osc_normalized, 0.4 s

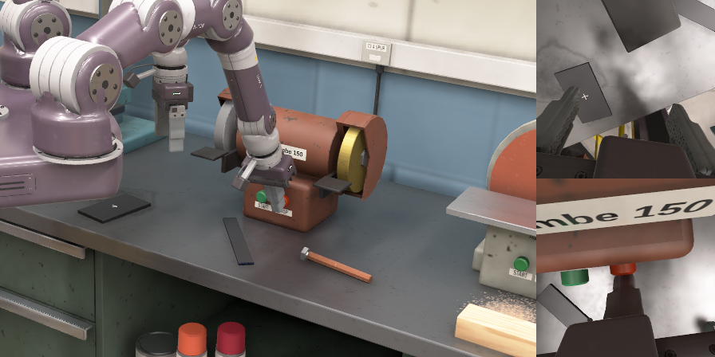R 525 116 68, 36 22 -91, 66 -75 7, 0. L 328 248 183, 0 0 -100, 0 -100 0, 94. Camera -180 -1440 768, 37 86 -35, 92 -38 6

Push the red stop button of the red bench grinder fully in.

[-0.095, -0.085, -0.003, -0.003, 0.003, -0.001, 0.99, 0.014, 0.009, -0.007, -0.002, 0.003, 0.000, -1.00]
